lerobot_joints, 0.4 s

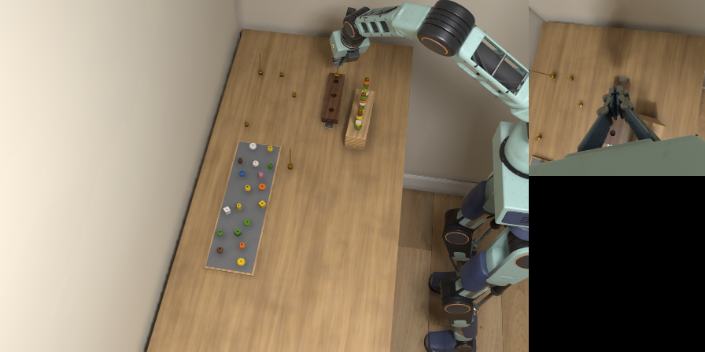R joints -1 48 -40 97 29 25 19, 544 -348 118, 18 -39 -90, -91 -41 -1, 1. Torso joints 438. Base. Camera 483 1000 1468, 13 -55 -83, -98 -18 -3
{"j1.pos": -1.1, "j2.pos": 47.7, "j3.pos": -40.0, "j4.pos": 97.1, "j5.pos": 28.7, "j6.pos": 24.9, "j7.pos": 18.6, "grip.pos": 1, "t1.pos": 438.5, "forward.pos": 0.0, "left.pos": 0.0, "turn_left.pos": 0.0}

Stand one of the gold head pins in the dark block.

{"j1.pos": -0.7, "j2.pos": 48.4, "j3.pos": -39.3, "j4.pos": 97.2, "j5.pos": 29.1, "j6.pos": 24.0, "j7.pos": 18.4, "grip.pos": 0, "t1.pos": 438.5, "forward.pos": 0.0, "left.pos": 0.0, "turn_left.pos": 0.0}
